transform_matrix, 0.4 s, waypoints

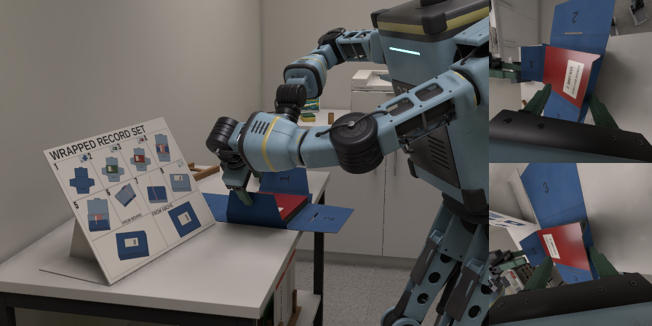R 385 -272 111, 34 49 -80, -47 -65 -60, 70. L 492 -66 102, -40 -55 -74, 43 60 -68, 70. Base. Camera 797 1501 564, -17 -95 -24, -98 18 -1
right matrix: 0.815 -0.467 0.345 0.385 -0.580 -0.648 0.494 -0.272 -0.007 -0.602 -0.798 0.111; gripper: 0.070
left matrix: -0.810 0.432 -0.396 0.492 0.586 0.598 -0.547 -0.066 0.001 -0.675 -0.738 0.102; gripper: 0.070
base: 0.000 0.000 0.000

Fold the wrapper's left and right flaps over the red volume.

right matrix: 0.815 -0.466 0.346 0.385 -0.580 -0.647 0.495 -0.271 -0.007 -0.604 -0.797 0.111
left matrix: -0.810 0.431 -0.397 0.491 0.586 0.596 -0.549 -0.067 0.000 -0.677 -0.736 0.101
